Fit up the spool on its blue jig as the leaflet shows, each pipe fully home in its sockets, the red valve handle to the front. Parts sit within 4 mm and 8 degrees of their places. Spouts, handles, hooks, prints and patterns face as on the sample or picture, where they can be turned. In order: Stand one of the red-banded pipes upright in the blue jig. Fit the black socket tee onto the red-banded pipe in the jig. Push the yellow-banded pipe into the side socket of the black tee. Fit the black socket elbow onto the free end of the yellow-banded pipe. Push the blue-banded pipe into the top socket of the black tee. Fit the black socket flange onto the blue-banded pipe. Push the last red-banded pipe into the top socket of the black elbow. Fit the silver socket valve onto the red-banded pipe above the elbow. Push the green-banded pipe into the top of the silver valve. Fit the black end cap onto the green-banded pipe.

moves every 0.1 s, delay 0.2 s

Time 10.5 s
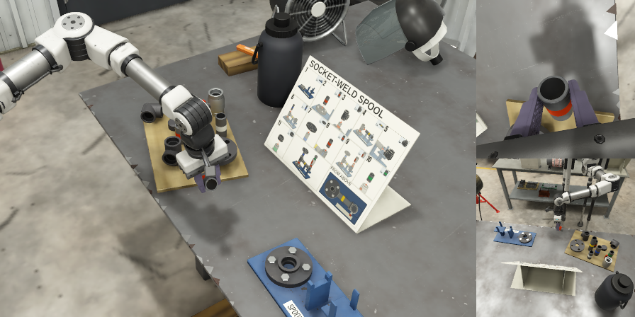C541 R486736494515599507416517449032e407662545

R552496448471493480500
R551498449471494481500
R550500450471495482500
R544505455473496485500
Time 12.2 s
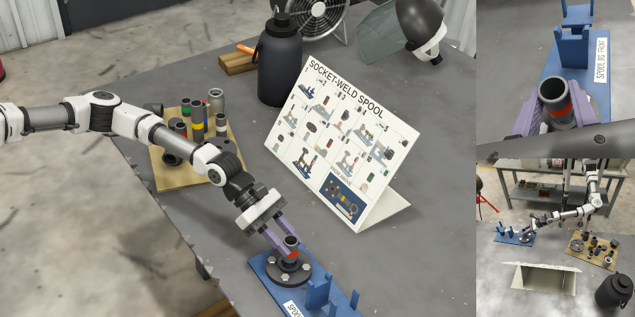C541 R531739449565549443434500425032e416705532

R499505500
R499504500
R500503500
R500503500
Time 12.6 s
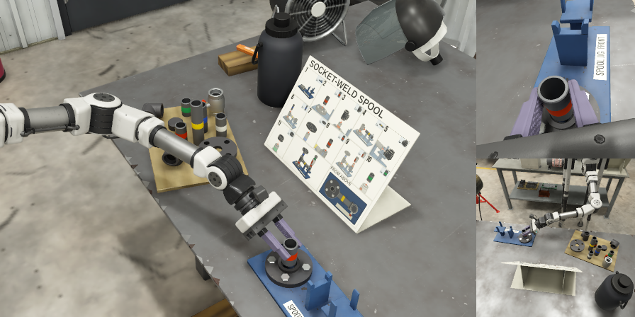C541 R530742449565550442434499425032e416706531

R500504500
R500505500
R500506500
R500506500
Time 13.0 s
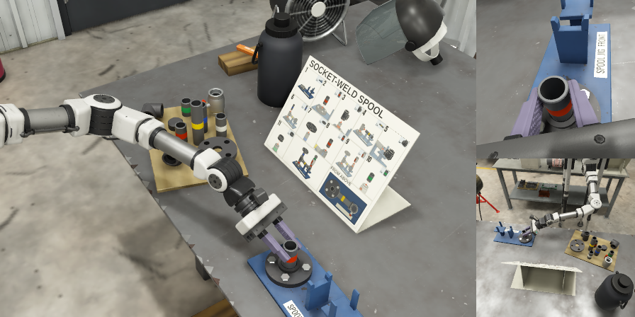C541 R531743449565550443434499425032e416707531

R500505500
R499504499
R499503500
hold
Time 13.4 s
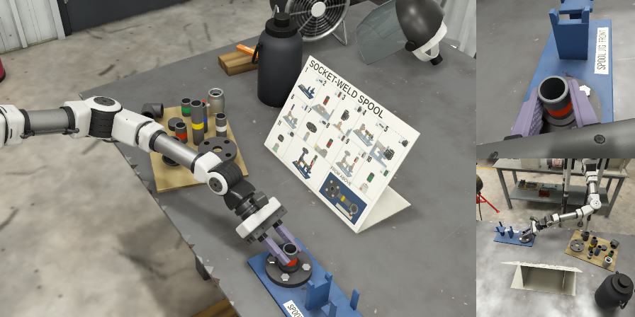C541 R531746449565550443434499425032e416708530

hold
R500500500500500500500
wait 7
R500500500500500500516
hold
hold
hold
hold
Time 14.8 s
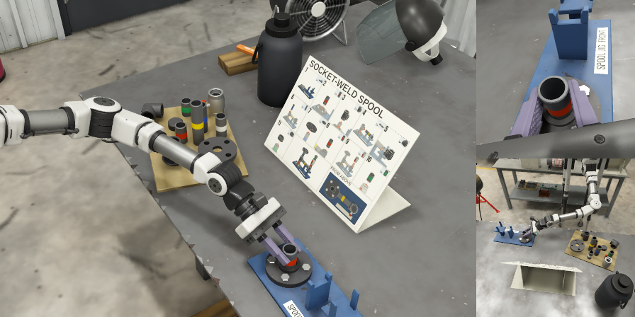C541 R530746449565549442434500425032e415709530

hold
hold
hold
R494497505501500500513
R488493511
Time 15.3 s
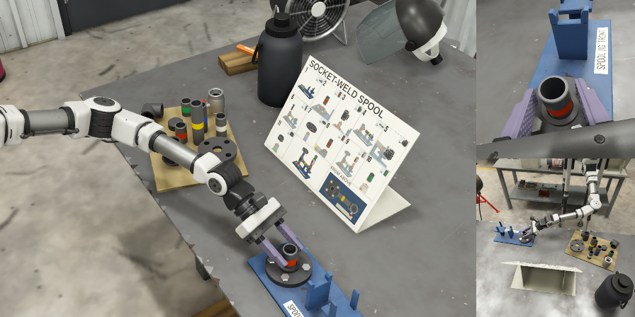C541 R530746449565549442434500425048e415709530

R480487520502500501500
R473483526503501501500
R467481535508504501500
R464482541512506502500
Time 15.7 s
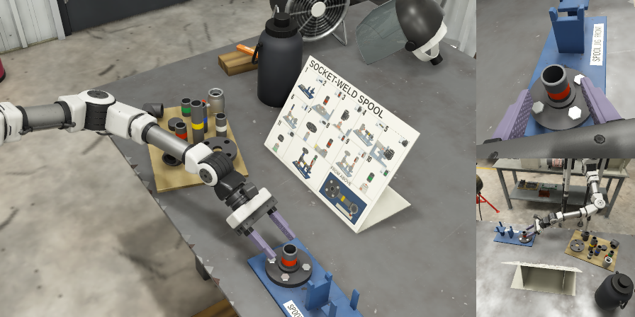C541 R524742455565551444434501425061e411707536

R462484546516508503500
R461487548519510504500
R462489550521513505500
R462490551522514506500
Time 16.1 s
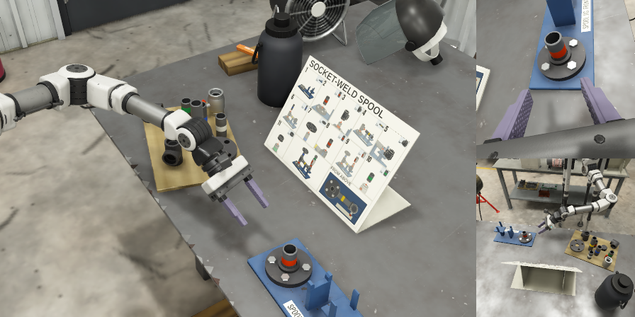C541 R508734473558563449427513433061e398697549

R462492552521515507500
R462493552521516508500
R462494553520517508500
R461495553519518509500
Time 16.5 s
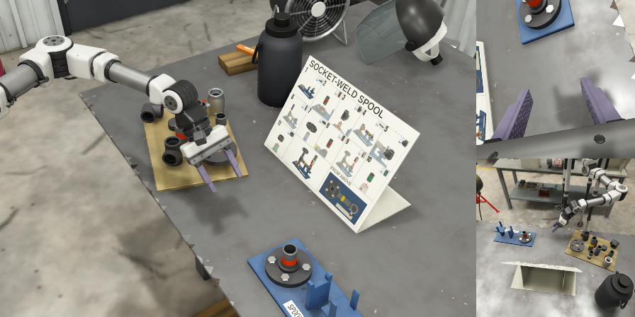C541 R492731496543582462414525455061e387682558

R460497553518518510500
R461498553517519510500
R461500553516519511500
R462503552515518512500
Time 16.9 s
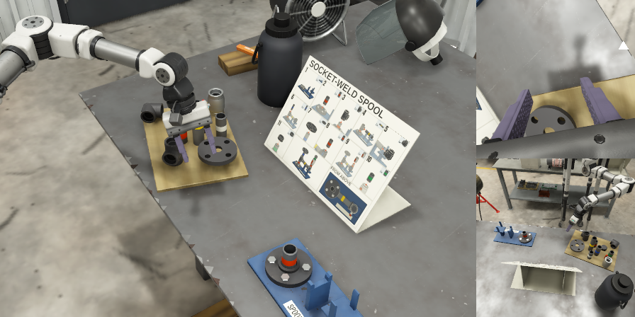C541 R475729519524595479403522486061e376670561

R467507546513516511500
R473511537510514510500
R483515524506509507500
R492515513503505503500
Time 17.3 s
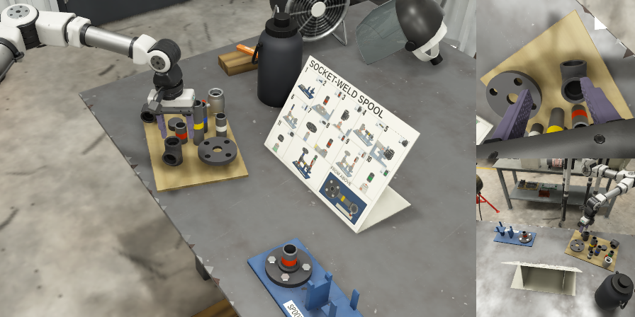C541 R460731539506600495401507514061e369663562

R496510505502502502500
hold
hold
hold
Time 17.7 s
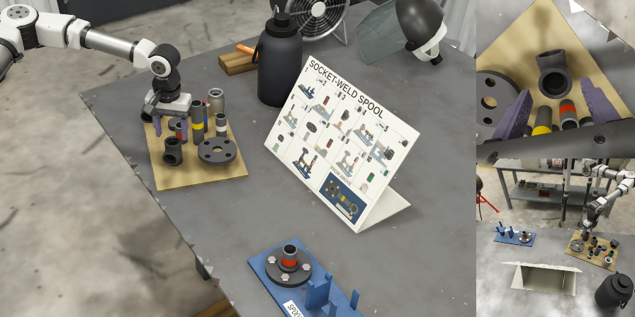C541 R456736544500600499402500521061e368664563

R501506500
R501512500
R500516499
R500516499
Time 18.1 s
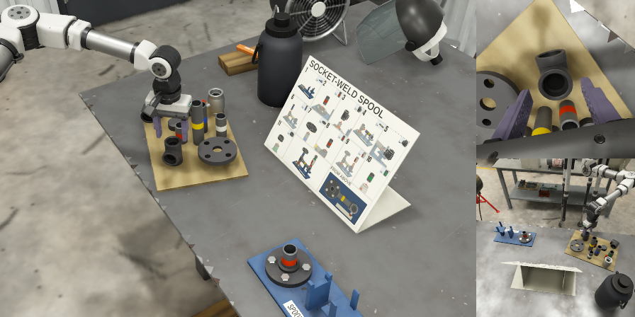C541 R456738544500600500402500521061e368664563

R500515500
R500513500
R500508500
hold
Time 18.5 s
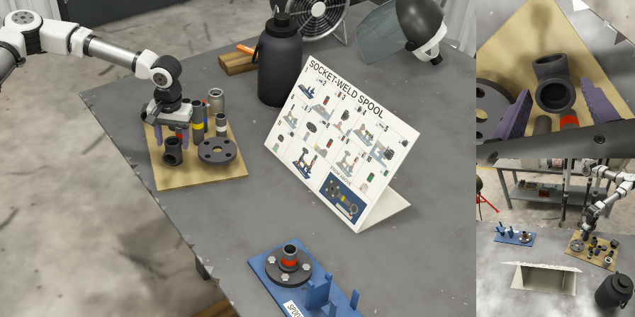C541 R456745544500600500402500521061e369667563

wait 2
R500500500500500500460
R500500500500500500460
R500500500500500500460
R501500500500500500460
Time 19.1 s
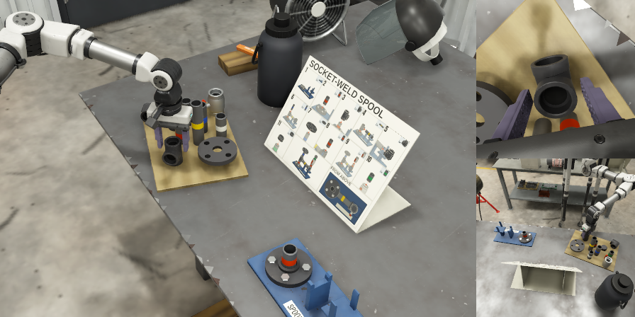C541 R456746544500600500402500521061e369668563

R501500500500500500460
R500500500500500500490
R500500500500500500490
R500500500500500500490
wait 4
R500491499
R500481498500499500500
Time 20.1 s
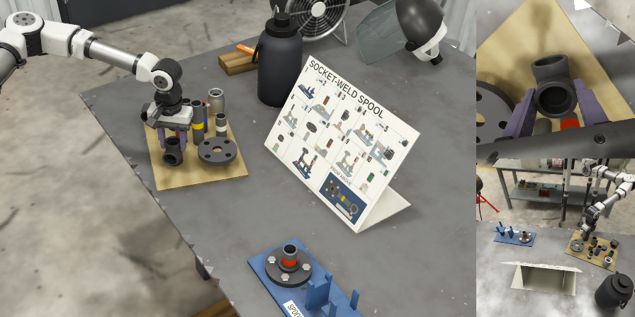C541 R456746544500600500402500521045e369668563

R502469493500497500500
R505461487500495500500
R510458475500491500500
R514460463500487500500
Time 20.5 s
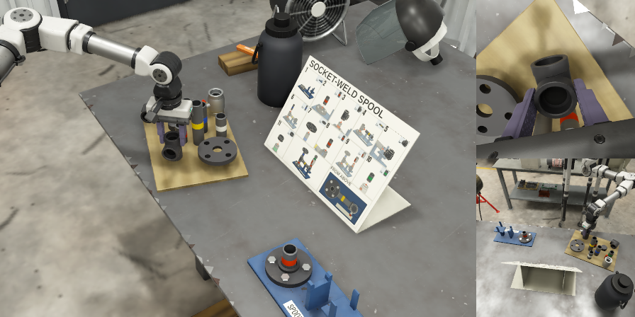C541 R457739543500600500402500519045e369665563

R517467455500485500500
R519473451500483500500
R521478448500481500500
R521482446500481500500
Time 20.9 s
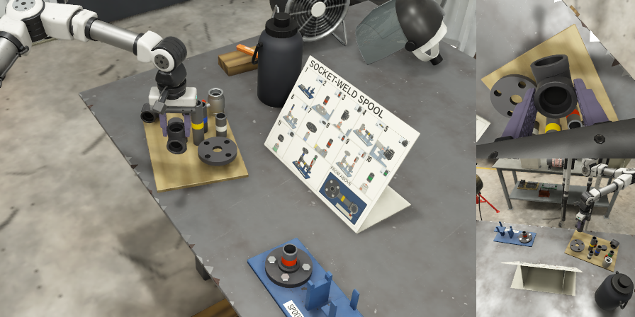C541 R462722528500600500400500501045e377655559

R520485446500481500500
R521488446500481499500
R521492445500483499500
R521495447500487500500
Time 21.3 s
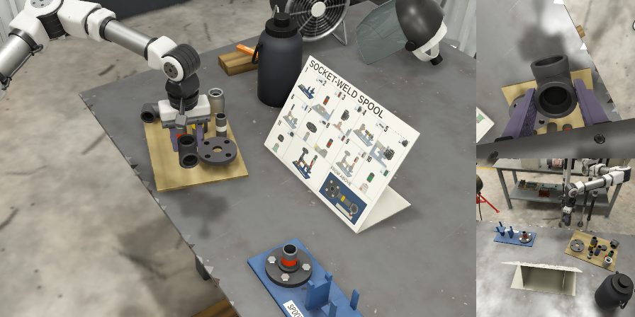C541 R471714505500600500404500473045e393649550

R519497453499491500500
R515499460499495500500
R511501471500498499500
R508501481500499499500
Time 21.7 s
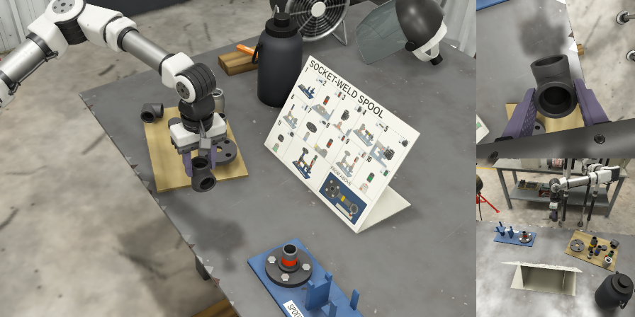C541 R480712482500600500411500454045e409646538

R504499491
hold
hold
hold
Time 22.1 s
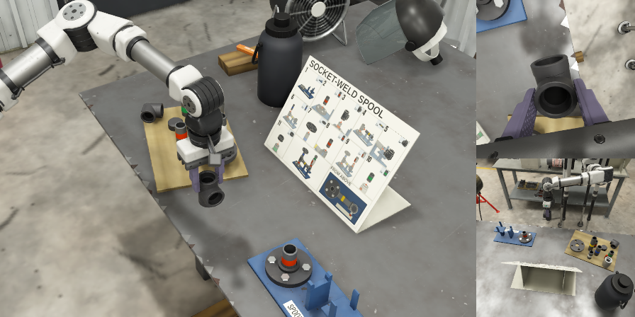C541 R484713473500600499412500452045e415647532

hold
B503496500
B507489500
R501500499 B512481500
B516475500
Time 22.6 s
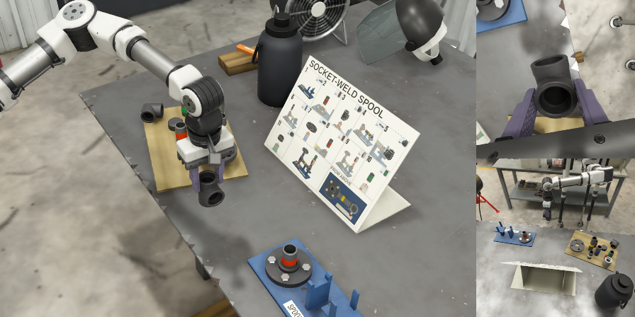C541 R484713473501600499412500452045e415647532

B519469500
B522465500
B524462500
B525462500
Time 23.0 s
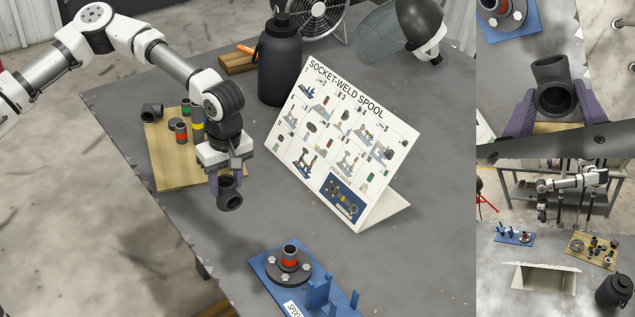C541 R494713470501600499412500452045e427647528

B524462500
B522464500
B520468500
B517473500
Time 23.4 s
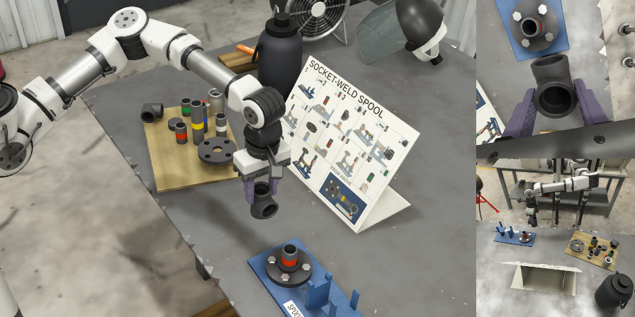C541 R515713463500600499412500452045e446647523

B513480500
B509487500
B504494500
hold
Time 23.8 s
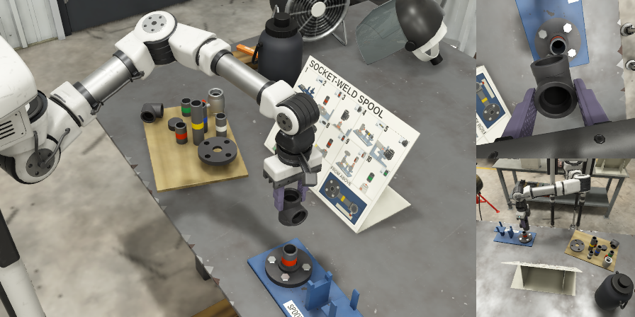C541 R529713459500600499412500452045e460647518

hold
hold
hold
R499505495
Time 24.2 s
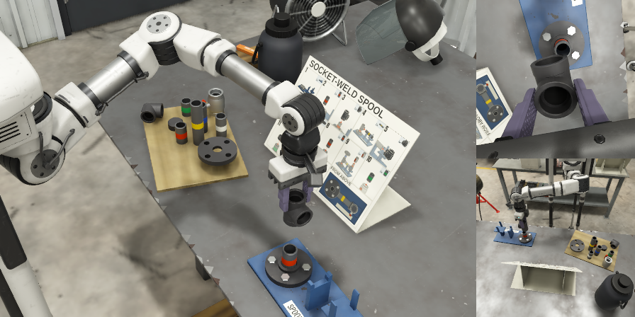C541 R530713458500600499412500452045e461647518

R498511489
R498518484
R498522484
R498521488
